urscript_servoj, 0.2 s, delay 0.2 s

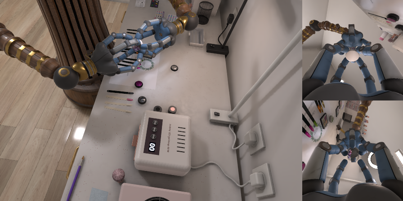R joints 59 37 -91 78 132 -65 -74, 635 -22 905, 1 100 0, 45 0 89, 59, tips 0 -39 179, 39 0 178, 0 39 178, -39 0 178. L joints 56 28 -78 78 119 -72 -116, 636 11 907, 0 -100 0, 36 0 -93, 39, tips 0 28 179, 29 0 178, 0 -30 179, -29 0 178. Torso joints 392. Camera 1131 -360 1442, -40 38 -84, 61 79 7
servoj([1.0228, 0.6493, -1.5887, 1.3627, 2.3114, -1.1374, -1.2984]) # right
rq_move(178) # right
set_thumb([0.000, -0.039, 0.179]) # right
set_index([0.039, 0.000, 0.178]) # right
set_middle([0.000, 0.039, 0.178]) # right
set_ring([-0.039, 0.000, 0.178]) # right
servoj([0.9743, 0.4910, -1.3539, 1.3634, 2.0800, -1.2599, -2.0277]) # left
rq_move(205) # left
set_thumb([0.000, 0.028, 0.179]) # left
set_index([0.029, 0.000, 0.178]) # left
set_middle([0.000, -0.030, 0.179]) # left
set_ring([-0.029, 0.000, 0.178]) # left
set_torso([0.392])

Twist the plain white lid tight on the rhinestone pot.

servoj([1.0351, 0.6446, -1.5818, 1.3655, 2.2972, -1.1512, -1.3303]) # right
rq_move(179) # right
set_middle([0.000, 0.040, 0.178]) # right
rq_move(225) # left
set_thumb([0.000, 0.019, 0.174]) # left
set_index([0.017, 0.000, 0.173]) # left
set_middle([0.000, -0.017, 0.173]) # left
set_ring([-0.017, 0.000, 0.173]) # left
